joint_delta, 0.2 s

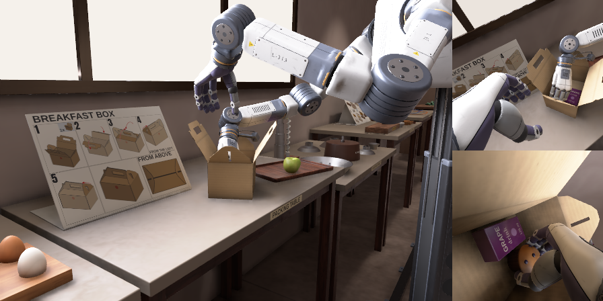R joints 46 3 -53 49 78 -61 -101, 589 72 834, 30 19 -93, -42 91 5, 43, tips 15 17 124, 20 74 125, 4 76 125, -13 73 122, -28 72 109. L joints 39 45 -19 90 86 -82 -15, 566 261 1081, -16 -31 -94, -75 65 -8, 59, tips 15 -10 125, 21 -84 126, 4 -84 125, -12 -85 122, -27 -87 109. Torso joints 808. Base. Camera 457 1116 1138, 12 -97 -19, -99 -12 0

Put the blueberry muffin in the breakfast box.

R499500500499499501499485t500502500i500499500m500499501r500500500l500500500 L500500500500500500500501t500500500i500500500m500500500r500500500l500500500 B500500500
